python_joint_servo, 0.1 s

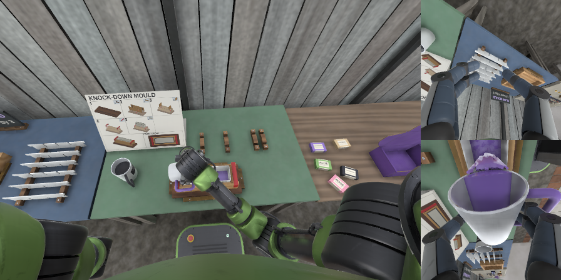R joints -48 -2 120 -21 -82 -132, 382 89 991, 0 22 -98, -100 -1 0, 77, tips 0 -47 145, 12 47 147, -12 47 147. L joints 84 14 133 -7 -102 -142, 162 666 1158, 33 17 -93, -47 88 0, 39, tips 0 29 145, 12 -28 147, -12 -27 147. Torso joints 714. Base. Camera 100 -2 1704, 51 -4 -86, -7 -100 0
right.servo_j([-0.840, -0.027, 2.093, -0.372, -1.435, -2.300])
right.gripper.move(0.077)
right.move_thumb(0.000, -0.047, 0.145)
right.move_index(0.012, 0.047, 0.147)
right.move_middle(-0.012, 0.047, 0.147)
left.servo_j([1.458, 0.237, 2.325, -0.129, -1.788, -2.473])
left.gripper.move(0.039)
left.move_thumb(0.000, 0.029, 0.145)
left.move_index(0.012, -0.028, 0.147)
left.move_middle(-0.012, -0.027, 0.147)
torso.move(0.714)
base.move(0.000, 0.000, 0.000)

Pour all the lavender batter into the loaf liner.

right.servo_j([-0.787, -0.083, 2.138, -0.290, -1.345, -2.284])
right.gripper.move(0.062)
right.move_thumb(0.000, -0.026, 0.143)
right.move_index(0.012, 0.029, 0.146)
right.move_middle(-0.012, 0.030, 0.146)
left.gripper.move(0.040)
left.move_index(0.012, -0.028, 0.146)
left.move_middle(-0.012, -0.028, 0.147)
